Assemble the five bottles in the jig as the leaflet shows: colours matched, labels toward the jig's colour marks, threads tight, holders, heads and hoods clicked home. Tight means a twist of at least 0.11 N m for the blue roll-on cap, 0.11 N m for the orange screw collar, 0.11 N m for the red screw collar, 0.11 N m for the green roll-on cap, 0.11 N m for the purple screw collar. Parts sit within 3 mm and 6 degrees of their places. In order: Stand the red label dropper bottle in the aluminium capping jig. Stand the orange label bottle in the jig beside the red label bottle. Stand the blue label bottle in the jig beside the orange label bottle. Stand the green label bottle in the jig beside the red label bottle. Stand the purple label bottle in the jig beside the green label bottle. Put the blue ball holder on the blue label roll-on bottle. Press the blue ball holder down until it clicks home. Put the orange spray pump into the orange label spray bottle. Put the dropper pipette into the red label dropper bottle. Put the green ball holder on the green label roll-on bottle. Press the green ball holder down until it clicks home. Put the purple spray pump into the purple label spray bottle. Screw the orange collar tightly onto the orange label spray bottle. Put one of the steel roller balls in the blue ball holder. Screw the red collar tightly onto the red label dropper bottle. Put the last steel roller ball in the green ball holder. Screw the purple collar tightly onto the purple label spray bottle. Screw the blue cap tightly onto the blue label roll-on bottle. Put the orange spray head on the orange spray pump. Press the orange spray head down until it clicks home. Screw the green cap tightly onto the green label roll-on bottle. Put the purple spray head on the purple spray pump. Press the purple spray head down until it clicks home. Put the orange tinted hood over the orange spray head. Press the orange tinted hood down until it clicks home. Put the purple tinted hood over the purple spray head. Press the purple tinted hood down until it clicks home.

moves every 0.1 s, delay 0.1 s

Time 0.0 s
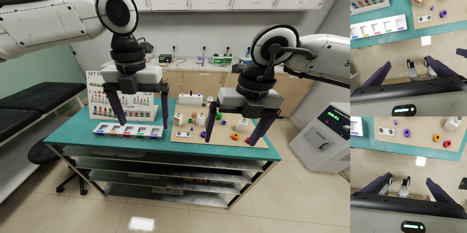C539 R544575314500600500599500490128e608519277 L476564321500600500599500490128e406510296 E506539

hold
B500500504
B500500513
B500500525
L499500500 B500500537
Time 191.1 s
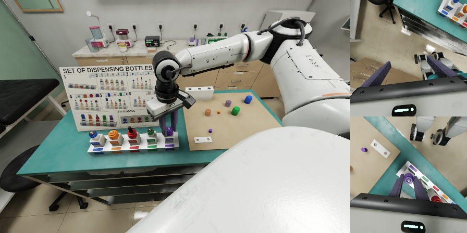C546 R494598325500600500410500457034e567521338 L400560239500600500581500559128e382521172 E464546

R501501500500552500500
R501501500500552500500
R501501500500552499500
R500501500500552499500e497494499
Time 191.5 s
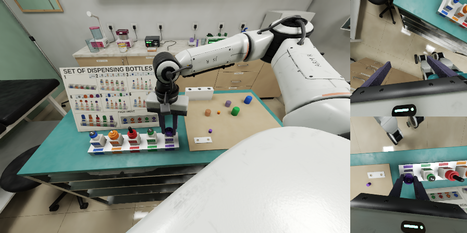C546 R494599325500600500410500543034e567520338 L400561239500600500581500559128e382521171 E464546

R501501500500550499500
R501501500500544499500
R501500500500535499500
R501500500500520499500
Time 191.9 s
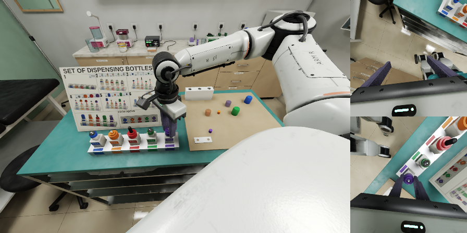C546 R494599325500600500447500584034e567518338 L400561239500600500581500559128e382521171 E464546

R501500500500507500500
hold
hold
R500500501500500499512
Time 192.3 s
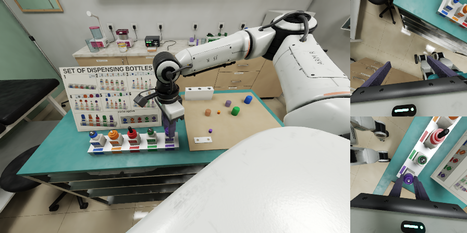C546 R494599325499600500452499588034e568518338 L400561239500600500581500559128e382521171 E464546

hold
hold
R500500500
R500500500500497500500
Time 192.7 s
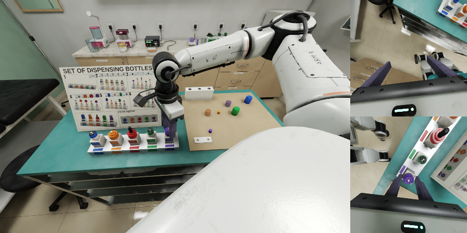C546 R494599325500600500452500587046e567518338 L400561239500600500581500559128e382521171 E464546

R500500500500486500500
R500500500500472500500e499499500
R500500500500461500500
R499500500500454500500
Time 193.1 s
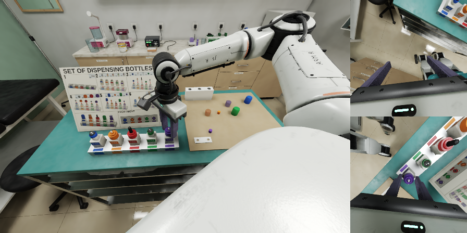C546 R494599325500600500423500563046e567519338 L400561239500600500581500559128e382521171 E464546

R500500500500450500500
R500500500500450500500
R500500500500450500500e501501500
R500500500500450500500
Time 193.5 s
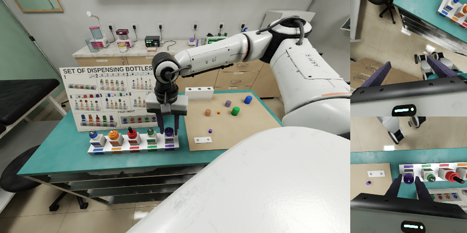C546 R494599325500600500400500492046e567520338 L400561239500600500581500559128e382521171 E464546

R500500500500450500500
R500500500500450500500
R500500500499450500500e500500500
R500500500500450500500
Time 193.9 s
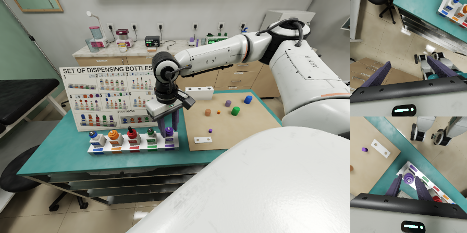C546 R494599325500600500433500426046e567521338 L400561239500600500581500559128e382521171 E464546

R500500500500449500500
R500501500500449500500
R500500500500450500500
R500500500500450500500e500500500
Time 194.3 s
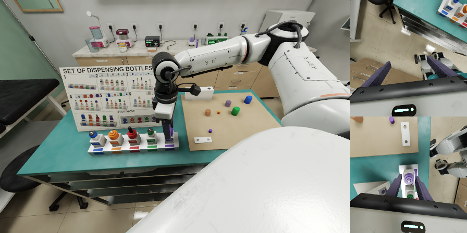C546 R494599325500600500514500401046e567523339 L400561239500600500581500559128e382521171 E464546

R500500500500450500500
R500500500499450500500
R500500500499450500500
R500500500500450500500
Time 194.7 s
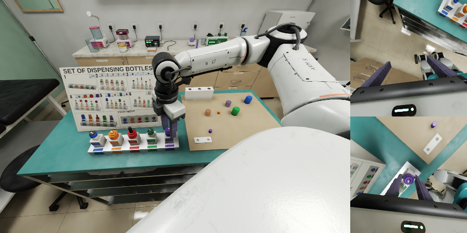C546 R494599325500600500578500438046e568524339 L400561239500600500581500559128e382521171 E464546

R500500500500450500500e500499500
R500500500500450500500
R500500500500450500500
R500501499500450500500
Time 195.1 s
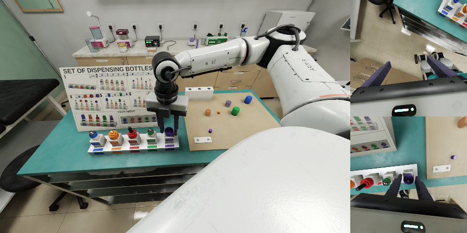C546 R494599325500600500600500500046e568525339 L400561239500600500581500559128e382521171 E464546

R500500500500450500500
R500500500500450500500e500500500
R500500500500450500500
R500500500500451500500
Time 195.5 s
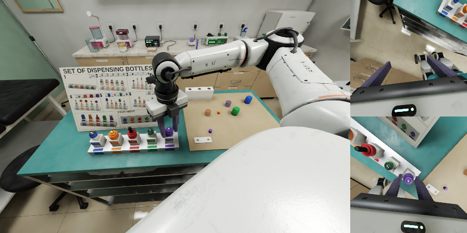C546 R494599325500600500565500576046e568526339 L400561239500600500581500559128e382521171 E464546

R500500500500457500500
R500500501500466500500
R500500500500480500500
R500500500
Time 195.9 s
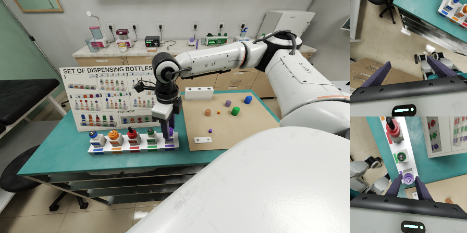C546 R494599325500600500529500596046e568528339 L400561239500600500581500559128e382521171 E464546

hold
R500500500500500500483
hold
hold
hold
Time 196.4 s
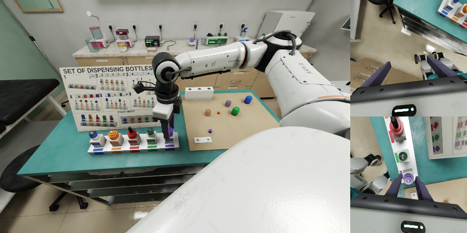C546 R494599325500600500528500596035e568528339 L400561239500600500581500559128e382521171 E464546

hold
hold
R500500500500503500500e501497500
R500500500500515500500e499494499
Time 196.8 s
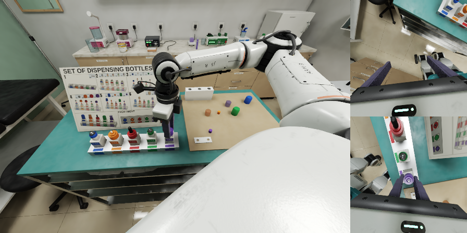C546 R494599325500600500533500594034e568528339 L400561239500600500581500559128e382521171 E464546

R500500500500529500500
R500500500500542500500
R500500500500550500500
R500500500500552500500
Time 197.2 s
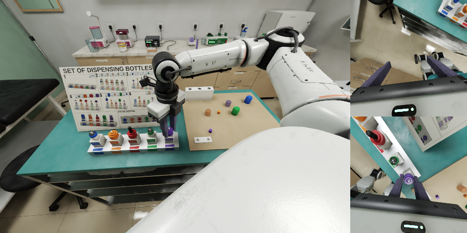C546 R494599325500600500578500562034e568526339 L400560239500600500581500559128e382521171 E464546

R500500501500553500500e499495499
R500500501500553500500
R500500500500553500500
R500500500500553500500
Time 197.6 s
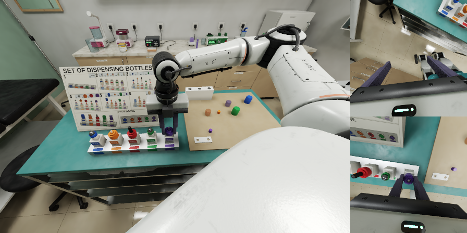C546 R494599325500600499597500477034e568525339 L400560239500600500581500559128e382521171 E464546

R500500501500553500500
R500500501500553499500e499496500
R500500500501553499500
R500501500501553500500
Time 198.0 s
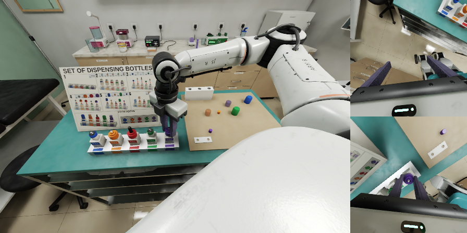C546 R494599325500600499559499419034e567524339 L400561239500600500581500559128e382521171 E464546

R501501500501553500500e500495499
R501500501500553500500
R501500500500553499500
R501500500500553499500
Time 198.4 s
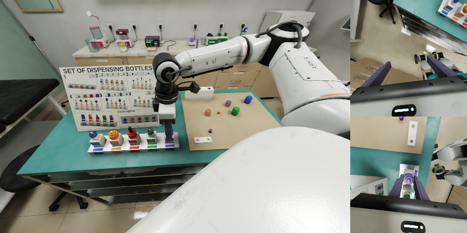C546 R494599325500600499482499402034e568523339 L400561239500600500581500559128e382521171 E464546

R501500500500553499500
R501500500500553499500e497494499
R501500500500553499500
R501500500500553499500
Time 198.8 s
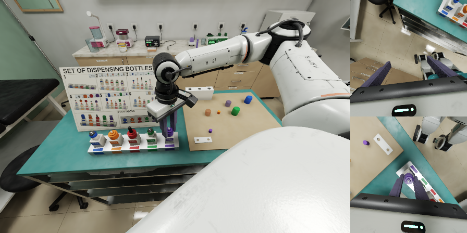C546 R494599325500600499417499445034e568521338 L400561239500600500581500559128e382521171 E464546

R501500500500554499500
R501500500500554499500
R500501500500553499500e496493499
R500501500500553499500
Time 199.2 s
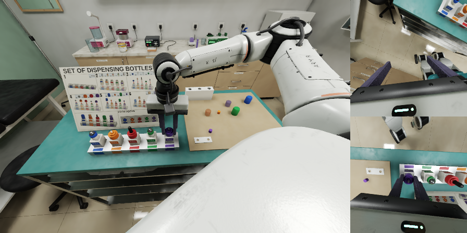C546 R494599325499600500403500523034e567520338 L400561239500600500581500559128e382521171 E464546

R501500500500552499500
R501500500500546499500
R501500500500537499500
R500500500500522500500
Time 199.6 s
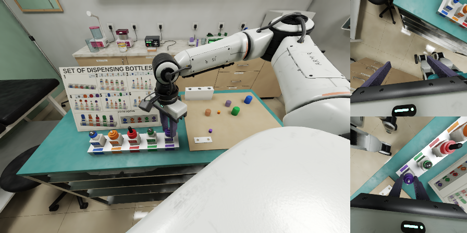C546 R494600325500600500441500581035e567519338 L400561239500600500581500559128e382521171 E464546

hold
hold
R500500500500502500513
hold
hold
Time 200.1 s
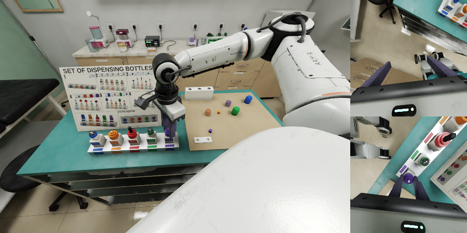C546 R494600325500600500443500582035e567519338 L400561239500600500581500559128e382521171 E464546

hold
hold
hold
hold
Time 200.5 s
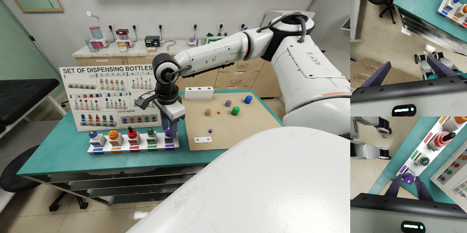C546 R494600325500600500444500583048e567519338 L400561239500600500581500559128e382521171 E464546

hold
R503493502500499500500
R508486506500496500503
R519484516500491500500
R531487524500486500500
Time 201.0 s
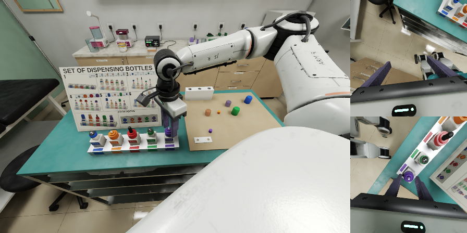C546 R498595328500600500438500579048e573519337 L400561239500600500581500559128e382521172 E464546

R538494529500484500500e541507487
R541501531500482500500
R541504532500481500500
R542504532500481499500
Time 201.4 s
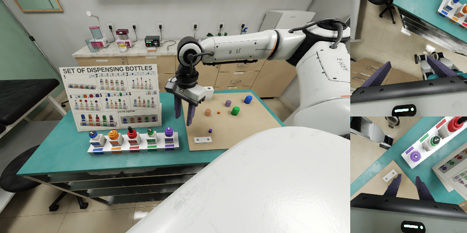C546 R513594340499600499422500562051e590524330 L400561239500600500581500559128e382521171 E464546

R542504531501482499500
R542504530501482499500
R542504530501481499500
R542505530501481500500
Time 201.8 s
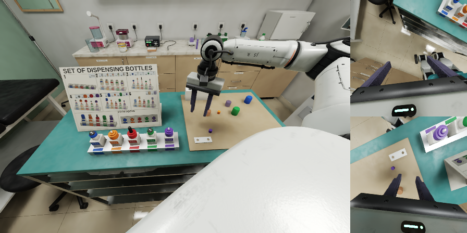C546 R534596355500600500406500535051e602530323 L400561239500600500581500559128e382521171 E464546

R543505530500481500500
R544504529500481499500
R543504528501481499500
R543504528501482500500
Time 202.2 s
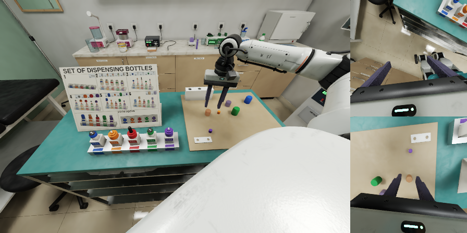C546 R551597367500600499401500511051e608534317 L400561239500600500581500559128e382521171 E464546

R544504528501482500500
R544504527501481499500
R544504526501481499500
R544504525500481499500
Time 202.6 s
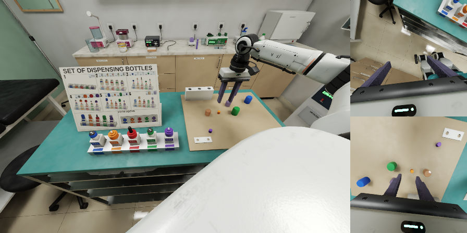C546 R573599380499600500402499479051e610536315 L400561239500600500581500559128e382521171 E464546

R545504524500481499500
R545505523501481500500
R545505522501481500500
R546504521501482499500e490494509
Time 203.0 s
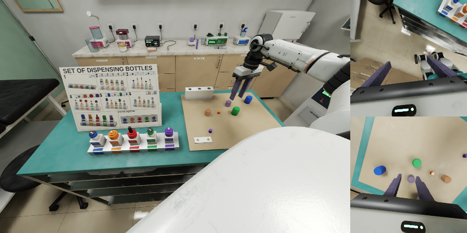C546 R593602390499600499412499453051e608535317 L400561239500600500581500559128e382521171 E464546

R545504520501482499500e488492512 Le501498499
R542504517501483499500
R532502512501487499500
R521501507501491499500
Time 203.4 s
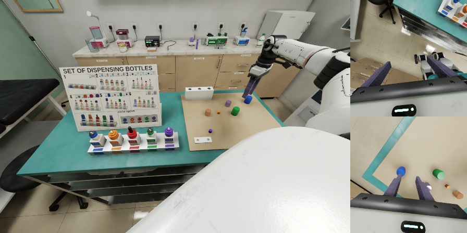C546 R610603397500600500424499435051e602533323 L400561239500600500581500559128e382520171 E464546

R510501505
hold
hold
R500500500500500500500
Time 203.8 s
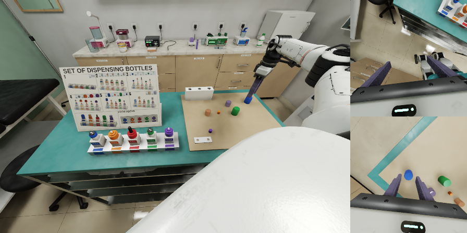C546 R614604398500600500428500430051e601533324 L400561239500600500581500559128e382520171 E464546

hold
hold
hold
R500500500500497500500
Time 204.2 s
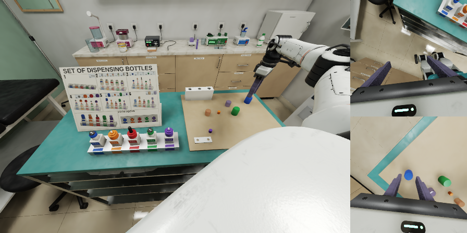C546 R614604398500600500428500430051e601533324 L400561239500600500581500559128e382520171 E464546

R500500500499495500500
R500500500499492500500
R499500500500489500500
R500500500500491500500
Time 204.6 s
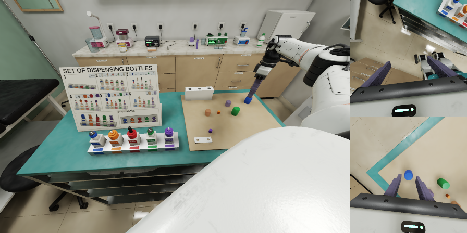C546 R614604398500600500439500421051e600533325 L400561239500600500581500559128e382520171 E464546

R501501500500494500500
R500505500
R500511500
R500518500
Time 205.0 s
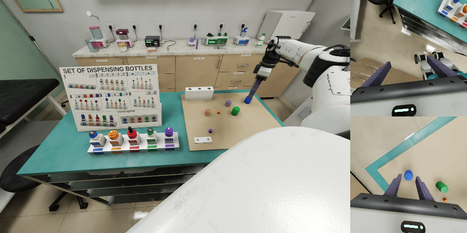C546 R614607398500600500441500419051e600534325 L400561239500600500581500559128e382520171 E464546

R500521500
R500518500
R500512500
R500506500
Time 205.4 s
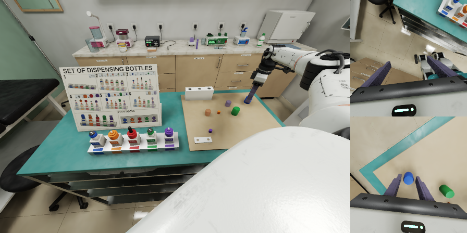C546 R614614398500600499441500419051e599536326 L400561239500600500581500559128e382520171 E464546

R500502500
hold
R500500499500500500479
hold
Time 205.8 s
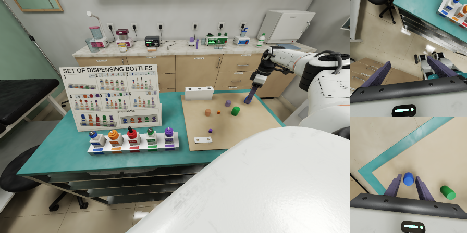C546 R614614398500600500441500419051e599536325 L400561239500600500581500559128e382520171 E464546

hold
hold
hold
hold
R498492500500499500494
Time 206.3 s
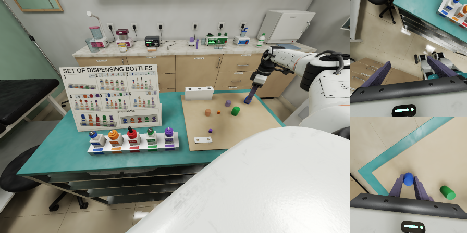C546 R614614398500600499442500419035e599536325 L400561239500600500581500559128e382520171 E464546

R493483498500497500500
R479479492500491500500
R465479485500486500500
R457480482500483500500
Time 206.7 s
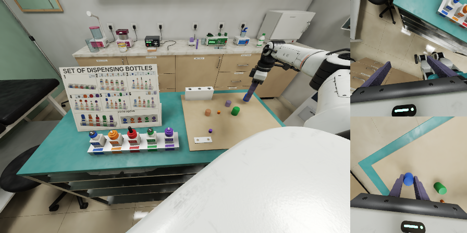C546 R605606395501600500452501412035e606534320 L400561239500600500581500559128e382520171 E464546

R455482482499481501500
R454486482499481501500
R454490481499481501500
R454493481499481501500
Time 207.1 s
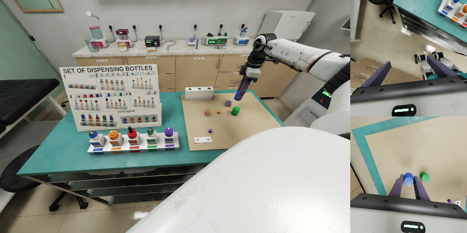C546 R585599387501600501479501402035e610535315 L400561239500600500581500559128e382520171 E464546

R453495481499481501500
R453495481499481500500
R454495481499482500500
R455495481499482501500e490493509
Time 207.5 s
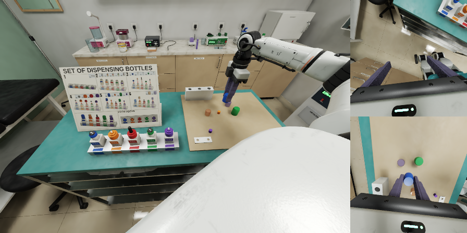C546 R565597378501600500508500400035e608534317 L400561239500600500581500559128e382520171 E464546

R454494482499481501500e488491511
R454494482499481501500e486489512
R455495482499481500500
R455494482500482501500
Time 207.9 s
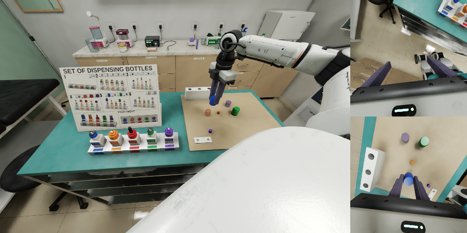C546 R545594370501600500536499407035e602530323 L400561239500600500581500559128e382520171 E464546

R454495482500482501500
R454495481499481501500
R455494482499481500500
R455494482500482500500
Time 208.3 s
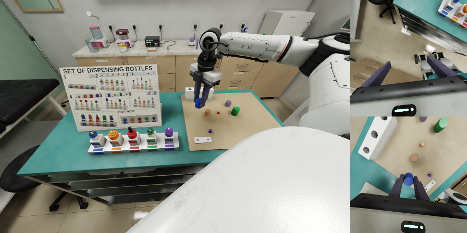C546 R522592361501600499564499423035e592526330 L400561239500600500581500559128e382520171 E464546

R454494482500482501500e470488514
R454495482500481501500e467487513
R455495482500481501500e466487511
R455494482500482501500e464490510
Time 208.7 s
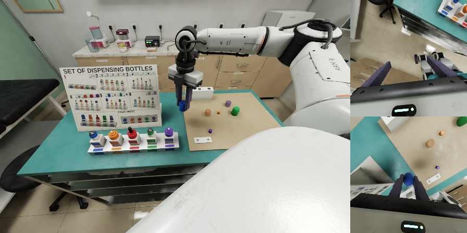C546 R504590354501600500581499442035e577520336 L400561239500600500581500559128e382520171 E464546

R455494482500482501500
R455495482499481500500
R455495482500481500500
R454495482500482501500
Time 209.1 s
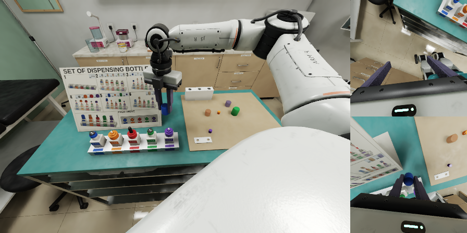C546 R484587346501600500594499467035e558518339 L400561239500600500581500559128e382520171 E464546

R455496482500482501500
R455496482500481501500e457494496
R455497482500481501500
R454496482500482501500
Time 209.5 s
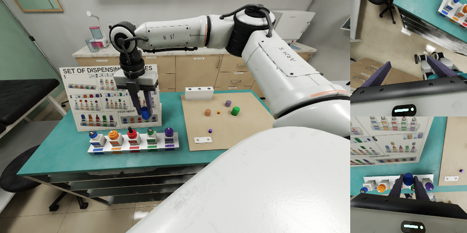C546 R462585336501600499600499499035e539516337 L400561239500600500581500559128e382520171 E464546

R455496482500482501500
R455496482500481501500
R455497482501481501500
R454497482501482501500
